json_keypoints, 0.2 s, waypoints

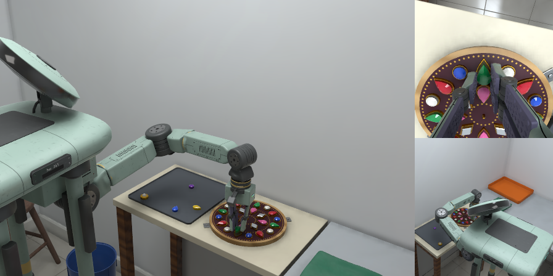R 496 -434 50, 0 0 -100, -7 100 0, 19. Base. Camera -656 -950 913, 80 44 -41, 49 -87 2
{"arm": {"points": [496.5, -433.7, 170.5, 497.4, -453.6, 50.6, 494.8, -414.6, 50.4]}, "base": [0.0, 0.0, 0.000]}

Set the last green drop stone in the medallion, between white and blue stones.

{"arm": {"points": [496.3, -433.7, 163.9, 497.1, -451.9, 43.9, 494.9, -416.2, 43.8]}}
